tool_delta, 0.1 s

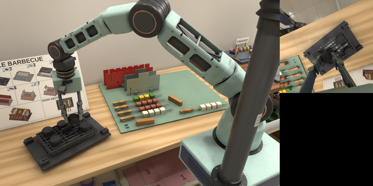R -256 595 787, 1 100 0, -95 1 -33, 40. Base. Camera 1575, 1 53 85, 100 -1 0

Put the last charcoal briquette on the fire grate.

R520519524500500500492 B500500500
